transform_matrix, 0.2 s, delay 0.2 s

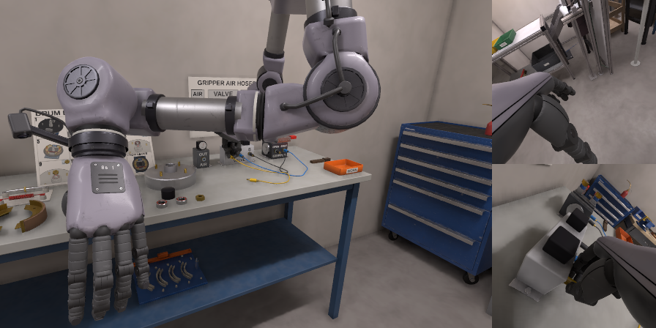R 219 -555 913, -1 0 -100, -86 -51 1, 6, tips 14 38 123, 21 59 126, 5 59 126, -12 43 56, -28 41 51. L 284 451 1049, 21 0 -98, 58 -80 13, 96, tips 15 12 123, 26 -105 124, 5 -106 125, -16 -106 122, -40 -102 103. Base. Camera 79 724 1281, 5 -95 -30, -100 -6 3
right matrix: 0.508 -0.861 -0.006 0.219 -0.861 -0.508 -0.001 -0.555 -0.002 0.005 -1.000 0.913; gripper: 0.006; thumb: 0.014 0.038 0.123; index: 0.021 0.059 0.126; middle: 0.005 0.059 0.126; ring: -0.012 0.043 0.056; little: -0.028 0.041 0.051
left matrix: 0.785 0.583 0.211 0.284 0.597 -0.802 -0.004 0.451 0.167 0.129 -0.977 1.049; gripper: 0.096; thumb: 0.015 0.012 0.123; index: 0.026 -0.105 0.124; middle: 0.005 -0.106 0.125; ring: -0.016 -0.106 0.122; little: -0.040 -0.102 0.103
base: 0.000 0.000 0.000

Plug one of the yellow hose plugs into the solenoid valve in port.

right matrix: 0.511 -0.860 -0.001 0.218 -0.860 -0.511 -0.001 -0.552 0.000 0.001 -1.000 0.912; gripper: 0.000; thumb: 0.022 0.083 0.092; index: 0.019 0.031 0.111; middle: 0.005 0.034 0.111
left matrix: 0.785 0.583 0.212 0.285 0.597 -0.802 -0.004 0.451 0.167 0.129 -0.977 1.049
